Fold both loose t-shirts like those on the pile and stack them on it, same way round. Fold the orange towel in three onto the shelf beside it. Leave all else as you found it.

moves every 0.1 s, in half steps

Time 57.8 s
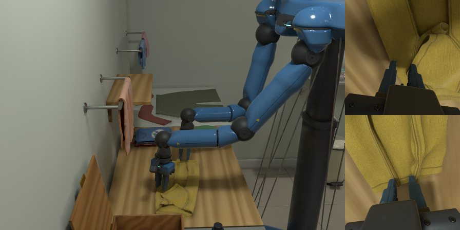C522 R513715640493600501401493514025e593657665 L487714576494600504581507441025e569643568

R492476502 L494478506
hold
R500498500
L500498500
hold
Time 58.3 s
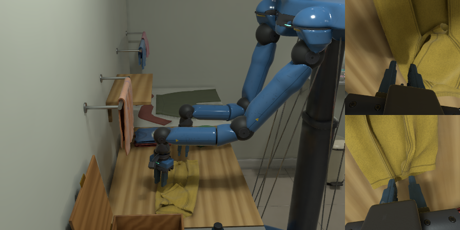C522 R512711640493600501401493514025e592656665 L486711577494600504581507441025e569642569

hold
hold
Re499506498 L500498500e500506500
R500498500e497514499 Le500516500
Re497524499 Le502526499
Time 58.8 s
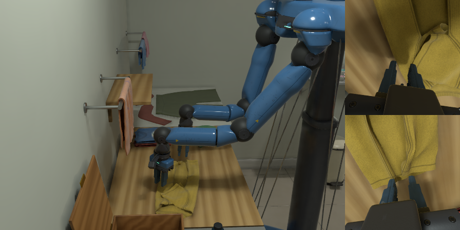C522 R512711640493600501401493514025e592658665 L486711577494600504581507441025e569644569

Re496530498 Le503532501
Re496534498 Le502536499
Re495536499 Le500536500
Re493536497 Le500538500
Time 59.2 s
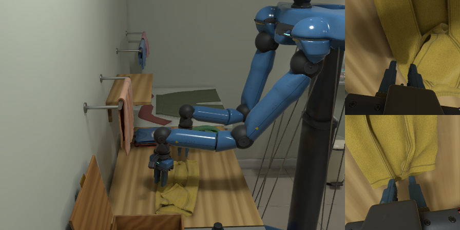C522 R512711640493600501401492514025e591665665 L486711577494600504581507441025e569651569

Re492536498 Le498536501
Re492534498 Le497534499
R500500500e492530498 L500500500e496530500
Re493524497 Le496524500
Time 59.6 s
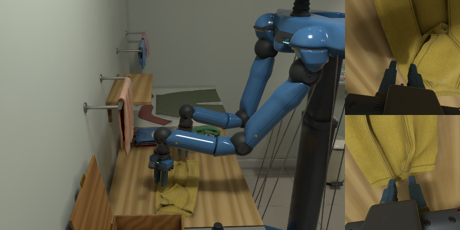C522 R512711640493600501401493514025e590673664 L486711577494600504581507441025e569659569

R500500500e495518499 Le497516499
Re496510498 L500500500
hold
hold
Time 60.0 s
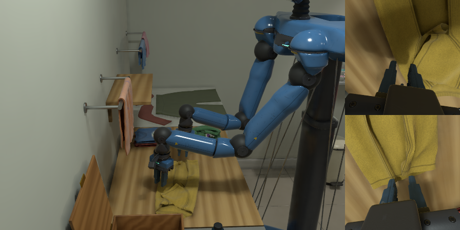C522 R512711640493600501401493514025e589675664 L486711577494600504581507441025e569662569

R506500494500506500540 L498500497500502500540
R513502490500512500540 L495500491498506501540
R516500488500514500540 L491500489498508501540
R518500487499516498540 L490500487498508501540
